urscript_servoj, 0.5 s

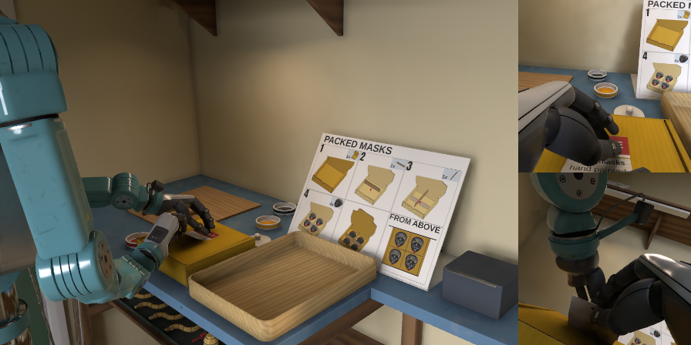R joints 5 13 -51 73 49 44 -21, 425 -13 89, 77 46 -44, 50 0 87, 0, tips 15 41 124, 23 53 125, 6 53 126. L joints 12 0 -35 81 -21 -33 87, 503 -18 73, 33 -63 -71, -91 -40 -7, 6, tips 15 -36 125, 24 -57 126, 6 -56 125. Torso joints 408. Base. Camera -196 -977 571, 65 70 -29, 73 -69 -3
servoj([0.0794, 0.2296, -0.8967, 1.2769, 0.8468, 0.7606, -0.3644]) # right
rq_move(255) # right
set_thumb([0.015, 0.041, 0.124]) # right
set_index([0.023, 0.053, 0.125]) # right
set_middle([0.006, 0.053, 0.126]) # right
servoj([0.2106, 0.0053, -0.6092, 1.4096, -0.3737, -0.5837, 1.5265]) # left
rq_move(240) # left
set_thumb([0.015, -0.036, 0.125]) # left
set_index([0.024, -0.057, 0.126]) # left
set_middle([0.006, -0.056, 0.125]) # left
set_torso([0.408])
set_base([0.000, 0.000, 0.0000])

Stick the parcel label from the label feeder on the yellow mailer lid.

rq_move(207) # right
set_thumb([0.015, 0.028, 0.124]) # right
set_index([0.023, 0.063, 0.125]) # right
set_middle([0.007, 0.064, 0.125]) # right
servoj([0.2116, 0.0040, -0.6093, 1.4011, -0.3720, -0.5827, 1.5271]) # left
rq_move(235) # left
set_index([0.024, -0.058, 0.126]) # left
set_middle([0.007, -0.060, 0.127]) # left
